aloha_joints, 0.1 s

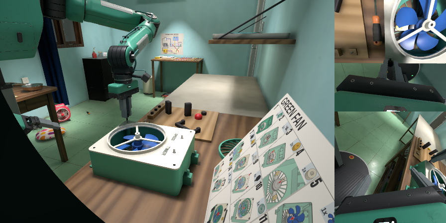R joints -21 6 -17 126 -126 91 -121, 268 -3 863, -13 81 -57, 60 52 61, 110. L joints 70 57 -102 126 63 -74 74, 408 240 885, 0 -1 -100, 0 -100 1, 14. Torso joints 729. Base. Camera 864 -255 1153, -46 81 -37, 87 49 -1
[1.229, 0.991, -1.787, 2.196, 1.105, -1.283, 1.290, 0.13, -0.358, 0.101, -0.300, 2.196, -2.204, 1.594, -2.112, 1.00, 0.729, 0.000, 0.000, 0.000]

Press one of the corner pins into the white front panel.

[1.228, 0.988, -1.788, 2.199, 1.095, -1.287, 1.298, 0.00, -0.358, 0.101, -0.300, 2.196, -2.203, 1.594, -2.112, 1.00, 0.729, 0.000, 0.000, 0.000]
